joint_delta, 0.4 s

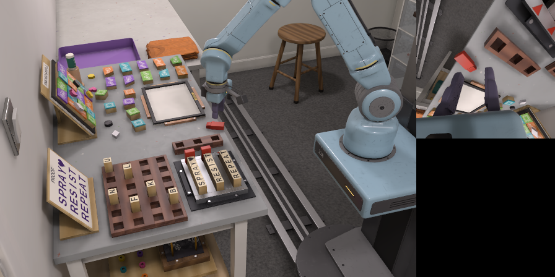R joints 22 28 3 113 -14 43 10, 497 -161 76, 4 -2 -100, 62 78 1, 37. Torso joints 505. Base. Camera 779 939 794, -18 -79 -58, -97 25 -3

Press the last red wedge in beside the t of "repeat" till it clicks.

R560461513647513147481500 B500500500
